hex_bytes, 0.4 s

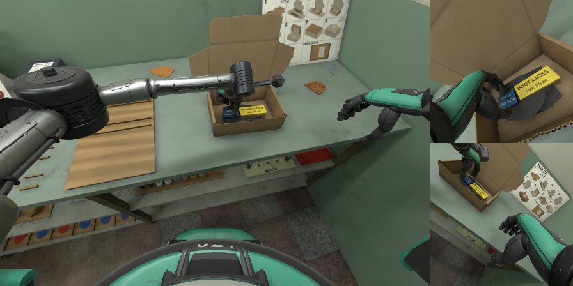R 359 328 266, 0 100 0, -30 0 95, 60, tips 15 9 124, 21 85 126, 4 84 125, -13 85 122, -27 87 109. L 60 425 431, 0 100 1, 15 2 -99, 50, tips 15 -14 125, 24 -79 125, 6 -79 125, -10 -40 66, -21 -39 59. Base. Head 0 50. Camera 478, 0 84 55, 100 0 0

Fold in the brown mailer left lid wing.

8008008008008008005F78008008008008008008008008008008008008008008007728924A68008008007BF800800800800800800800800800800800800800800800800800800800800
